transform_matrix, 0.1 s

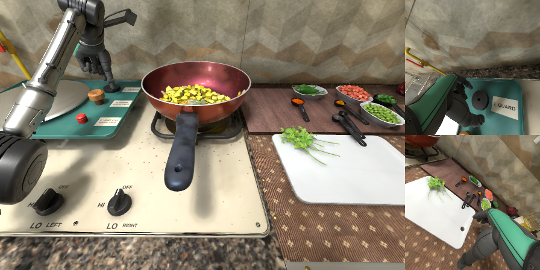R 390 -451 106, 0 0 -100, 100 0 0, 96, tips 15 -12 123, 21 106 124, 4 106 125, -13 107 122, -28 104 102. L 741 302 86, 0 1 -100, -77 -64 0, 46, tips 15 -6 125, 15 -88 126, 6 -44 75, -10 -40 66, -21 -39 59. Base. Head 0 24. Camera 218 0 305, 76 0 -65, 0 -100 0
right matrix: 0.001 1.000 0.001 0.390 1.000 -0.001 0.000 -0.451 0.000 0.001 -1.000 0.106; gripper: 0.096; thumb: 0.015 -0.012 0.123; index: 0.021 0.106 0.124; middle: 0.004 0.106 0.125; ring: -0.013 0.107 0.122; little: -0.028 0.104 0.102
left matrix: 0.639 -0.769 -0.004 0.741 -0.769 -0.639 0.007 0.302 -0.008 -0.001 -1.000 0.086; gripper: 0.046; thumb: 0.015 -0.006 0.125; index: 0.015 -0.088 0.126; middle: 0.006 -0.044 0.075; ring: -0.010 -0.040 0.066; little: -0.021 -0.039 0.059
base: 0.000 0.000 0.000
head: 0.001 0.420

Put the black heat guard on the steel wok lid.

right matrix: 0.001 1.000 0.000 0.390 1.000 -0.001 0.000 -0.451 0.000 0.000 -1.000 0.105
left matrix: 0.639 -0.769 0.000 0.747 -0.769 -0.639 0.007 0.302 -0.006 -0.005 -1.000 0.065; index: 0.015 -0.089 0.126; ring: -0.010 -0.040 0.067; little: -0.021 -0.039 0.060
